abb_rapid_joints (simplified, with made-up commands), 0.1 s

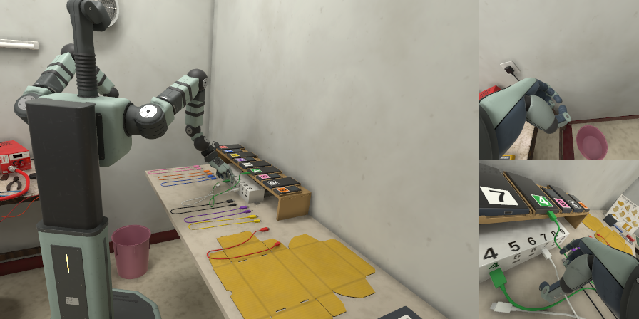R joints 125 22 -6 123 48 6 114, 326 -474 73, 25 -20 -95, -59 -80 1, 44, tips 12 1 100, 12 79 101, 5 36 62, -8 34 56. L joints 135 -3 25 104 41 9 71, 596 134 201, 41 -29 -87, -57 -82 0, 1, tips 15 -30 90, 15 -49 91, 6 -36 62, -8 -34 55. Torso joints 747. Base. Camera -1002 -581 647, 94 4 -33, 7 -99 8
T_ROB_R: MoveAbsJ [125.0,21.9,-6.2,123.3,48.1,6.1,113.8], v10, fine, tool0;
T_ROB_R: g_MoveTo 44.1;
T_ROB_R: Set_thumb [12.5,0.9,99.9];
T_ROB_R: Set_index [12.4,78.6,101.0];
T_ROB_R: Set_middle [5.3,36.4,62.4];
T_ROB_R: Set_ring [-8.2,33.6,55.5];
T_ROB_L: MoveAbsJ [135.4,-3.4,24.8,104.2,40.5,8.9,71.2], v10, fine, tool0;
T_ROB_L: g_MoveTo 0.5;
T_ROB_L: Set_thumb [14.7,-29.6,90.3];
T_ROB_L: Set_index [15.4,-49.2,91.3];
T_ROB_L: Set_middle [5.7,-36.2,61.9];
T_ROB_L: Set_ring [-8.3,-33.9,55.2];
Set_torso [746.8];
Set_base [0.0,0.0,0.0];

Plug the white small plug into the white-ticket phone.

T_ROB_R: MoveAbsJ [126.4,21.1,-6.5,125.1,46.4,9.2,106.5], v80, fine, tool0;
T_ROB_R: g_MoveTo 48.2;
T_ROB_R: Set_thumb [13.5,-2.6,104.2];
T_ROB_R: Set_index [12.5,79.7,105.7];
T_ROB_R: Set_middle [5.3,36.4,62.5];
T_ROB_R: Set_ring [-8.1,33.5,54.9];
T_ROB_L: g_MoveTo 0.0;
T_ROB_L: Set_thumb [14.6,-29.7,90.4];
T_ROB_L: Set_index [15.3,-48.7,91.5];
T_ROB_L: Set_middle [5.6,-36.3,61.7];
T_ROB_L: Set_ring [-8.4,-33.5,55.1];
Set_base [0.1,-0.2,0.0];
